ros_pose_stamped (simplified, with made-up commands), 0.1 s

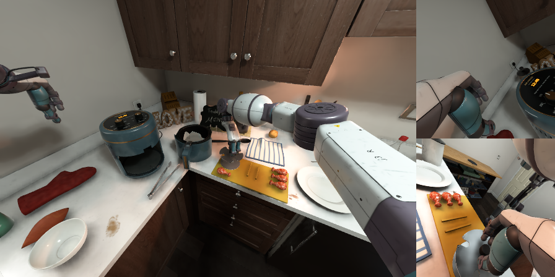R 749 -138 1022, 0 1 -100, -99 -15 0, 36, tips 21 30 153, 34 86 154, 9 87 154. L 599 550 1330, 21 13 -97, -82 -51 -25, 49, tips 22 -23 153, 30 -93 154, 6 -93 154. Base. Head 0 36. Camera 139 0 1547, 81 0 -59, 0 -100 0
right_pose: {position: {x: 0.7494, y: -0.1375, z: 1.0218}, orientation: {x: -0.758, y: 0.652, z: 0.003, w: 0.002}}
right_gripper: {position: 0.0361}
right_thumb: {thumb_x: 0.0212, thumb_y: 0.0300, thumb_z: 0.1528}
right_index: {index_x: 0.0340, index_y: 0.0864, index_z: 0.1542}
right_middle: {middle_x: 0.0087, middle_y: 0.0866, middle_z: 0.1540}
left_pose: {position: {x: 0.5991, y: 0.5498, z: 1.3300}, orientation: {x: -0.866, y: 0.483, z: -0.062, w: 0.111}}
left_gripper: {position: 0.0494}
left_thumb: {thumb_x: 0.0215, thumb_y: -0.0232, thumb_z: 0.1529}
left_index: {index_x: 0.0297, index_y: -0.0931, index_z: 0.1542}
left_middle: {middle_x: 0.0060, middle_y: -0.0929, middle_z: 0.1545}
base: {forward: 0.0000, left: 0.0000, turn_left: 0.000}
head: {pan: 0.001, tilt: 0.628}

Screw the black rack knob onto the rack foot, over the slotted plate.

right_pose: {position: {x: 0.7515, y: -0.1401, z: 1.0214}, orientation: {x: -0.758, y: 0.652, z: 0.002, w: 0.002}}
right_gripper: {position: 0.0295}
right_thumb: {thumb_x: 0.0217, thumb_y: 0.0331, thumb_z: 0.1528}
right_index: {index_x: 0.0340, index_y: 0.0825, index_z: 0.1542}
right_middle: {middle_x: 0.0087, middle_y: 0.0826, middle_z: 0.1540}
left_pose: {position: {x: 0.5992, y: 0.5495, z: 1.3300}, orientation: {x: -0.867, y: 0.483, z: -0.062, w: 0.111}}
left_gripper: {position: 0.0491}
left_thumb: {thumb_x: 0.0217, thumb_y: -0.0231, thumb_z: 0.1529}
left_index: {index_x: 0.0296, index_y: -0.0931, index_z: 0.1542}
left_middle: {middle_x: 0.0060, middle_y: -0.0930, middle_z: 0.1550}
